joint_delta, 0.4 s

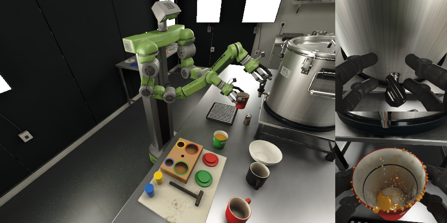R joints -40 -18 76 61 -1 -75 133, 594 118 167, 83 25 -50, 29 -96 0, 69, tips 18 -45 146, 18 40 146, -18 39 146, -18 -41 147. L joints -10 10 73 61 19 -110 138, 689 165 318, 80 15 -58, 19 -98 0, 33, tips 18 25 146, 18 -25 147, -18 -25 147, -18 25 147. Torso joints 705. Base. Camera 823 -826 751, -56 56 -60, 75 66 -8

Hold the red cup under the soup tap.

R500500500500500500500485t500508500i500486498m500487498r500515498 L500500500500500500500501t500500500i500500499m500500499r500499499 B500500500
